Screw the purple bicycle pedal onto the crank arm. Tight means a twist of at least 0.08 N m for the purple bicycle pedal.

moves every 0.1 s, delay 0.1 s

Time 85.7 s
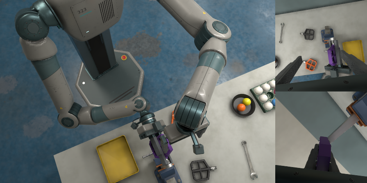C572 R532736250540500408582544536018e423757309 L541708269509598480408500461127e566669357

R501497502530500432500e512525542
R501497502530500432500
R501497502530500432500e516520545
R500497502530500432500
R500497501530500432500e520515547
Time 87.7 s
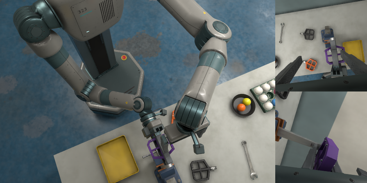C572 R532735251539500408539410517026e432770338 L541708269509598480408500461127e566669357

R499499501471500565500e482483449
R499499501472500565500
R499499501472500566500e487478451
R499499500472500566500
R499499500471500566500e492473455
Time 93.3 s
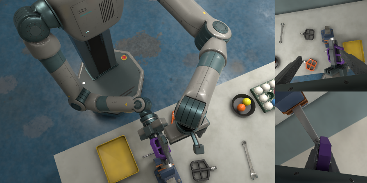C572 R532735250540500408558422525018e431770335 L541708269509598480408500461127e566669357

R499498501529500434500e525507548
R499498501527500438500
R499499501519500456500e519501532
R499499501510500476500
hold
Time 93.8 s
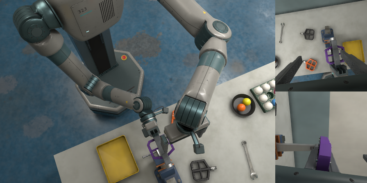C572 R532735250540500408478403491018e439772352 L542708269509598480408500461127e566669357

hold
hold
hold
R499499501493500515510
R499499501486500531508e487498474
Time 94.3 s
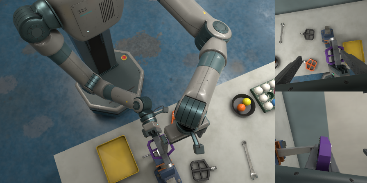C572 R532735250539500408478403490027e439772352 L541708269509598480408500461127e566669357

R499499501479500547500
R499499500475500556500e479493453
R499499500473500561500
R499499500473500563500e481487449
R499499501473500563500
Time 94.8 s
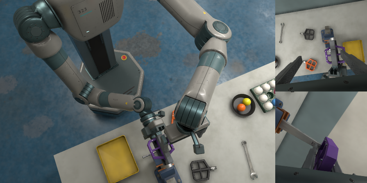C572 R532735250539500408554419524026e430769334 L541708269509598480408500461127e566669357

R499499501472500564500e485481452
R499499501472500564500
R499499501472500564500e489476455
R500499501473500564500
R500499501472500564500e494472458
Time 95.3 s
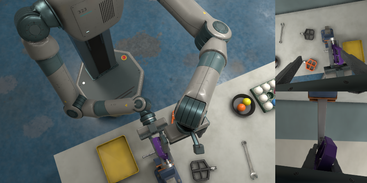C572 R532735251540500408591509539026e424761315 L541708269509598480408500461127e566669357

R500499500472500564500
R499499500472500563500e497470461
R499499501473501563500
R499499501473501563500e502467465
R500498501472501564500
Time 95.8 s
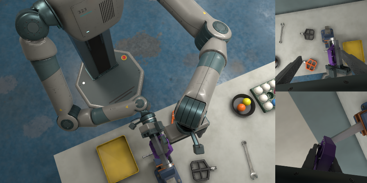C572 R532735251539500408540590517026e423748299 L541708269509598480408500461127e566669357

R500498501472500564500
R500499501473500564500e505464471
R499499501473500564500
R499498500472501564500e509461474
R499499500472501564500
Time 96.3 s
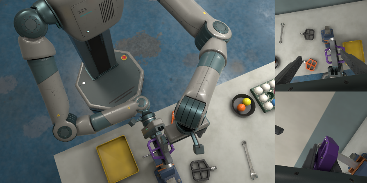C572 R532735251540500408449583478026e424733287 L541708269509598480408500461127e566669357

R500498501472500564500e513459478
R500499501473500564500
R500498501473500564500
R500499501473501563500e518458485
R500498501472501563500
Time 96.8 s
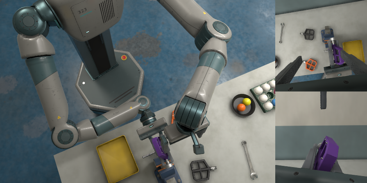C572 R532735251540500408408495460026e430716279 L541708269509598480408500461127e566669357

R499499501474501560500
R499499501482500543500
R499499501491500523500
hold
hold
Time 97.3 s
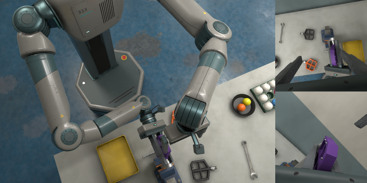C572 R532735251540500408428438469026e435705276 L541708269509598480408500461127e566669357

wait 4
R500498502
hold
hold
R500499501506500485474
R500499501513500470500e492520505
R500500501520500453500
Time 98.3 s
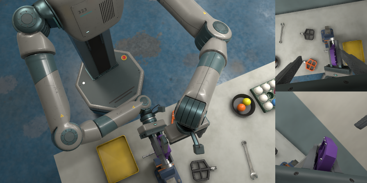C572 R532735251540500408423446467018e434708276 L541708269509598480408500461127e566669357

R500500501525500444500
R500500501527500438500e485542514
R500500501528500436500
R501500501528500436500
R501500502528500436500e490541521
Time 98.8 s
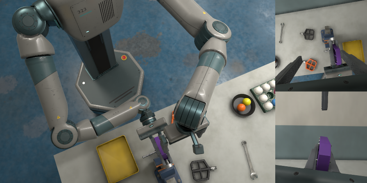C572 R532735251540500408413533463018e427724282 L541708269509598480408500461127e566669357

R501500502528500436500
R502500502528500436500
R502500502528500435500e495538527
R502499502528500435500
R503499502528500435500
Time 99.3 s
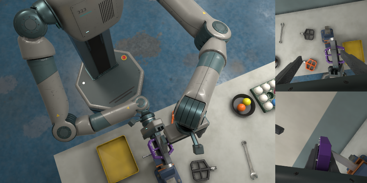C572 R531735250539500408482598492018e423741292 L541708269509598480408500461127e566669357

R503499502528500435500e500533532
R503498502528500435500
R503498502528500435500e504529534
R503497502528500435500
R502497502527500435500e507528537
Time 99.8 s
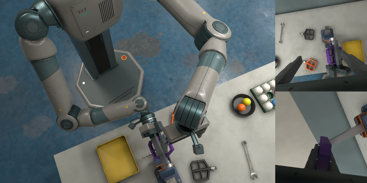C572 R531736250539500408568567529018e423755307 L541708269509598480408500461127e566669357

R502497502527500435500
R502497502528500436500e511524539
R502497502528500436500
R501497502528500435500e515520542
R501497501528500435500
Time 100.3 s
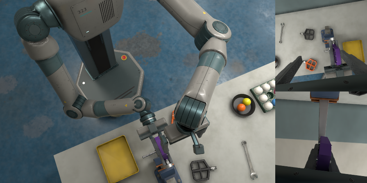C572 R532736251540500408588471538018e427765324 L541708269509598480408500461127e566669357

R501497501528500435500e519515544
R501497501528500436500
R500497501528500436500e523510546
R500498501528500436500
R500498501526500439500e525504545
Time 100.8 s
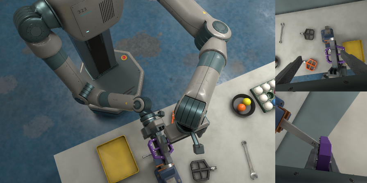C572 R532735251539500408522403510018e435771344 L541708269509598480408500461127e566669357

R500498501519500457500
R500499501510500477500
hold
R500499501
hold
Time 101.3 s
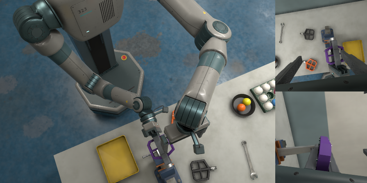C572 R532735251539500408474404489018e440772353 L541708269509598480408500461127e566669357

hold
R500499501499500500526
hold
hold
R499499501500500501500
R496499508e494501496
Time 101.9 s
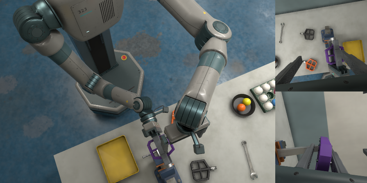C572 R532735251539499408474404490044e440772353 L542708269509598480408500461127e566669357

R490499520e488505504
R483499536e482509518
R478499551e480512534
R474499560e477512544
R472499563e473512542
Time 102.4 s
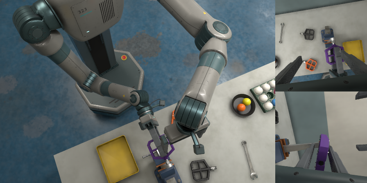C572 R527735263540500408475404489044e432776362 L541708269509598480408500461127e566669357

R472499562e472510540
R474499558e473507539
R477499552500501499526e477504539
R480499545
R485499533
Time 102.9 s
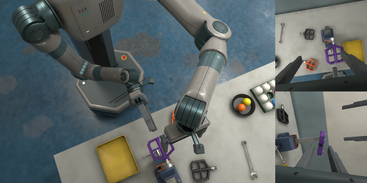C572 R516735288540500408475404489061e421779379 L541708269509598480408500461127e566669357

R492499519499500500500
hold
hold
hold
hold
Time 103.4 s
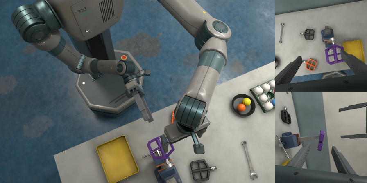C572 R514735294539500408475404489070e419779383 L542708269509598480408500461127e566669357

R499499501
hold
hold
hold
hold
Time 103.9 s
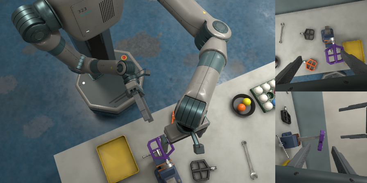C572 R514735294539500408475404489070e419779383 L542708269509598480408500461127e566669357

R499499500
hold
hold
hold
hold
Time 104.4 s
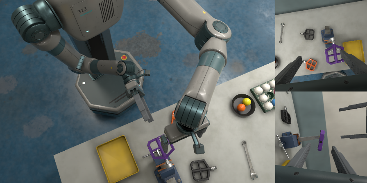C572 R514735294539500408475404489070e419779383 L542708269509598480408500461127e566669357

done
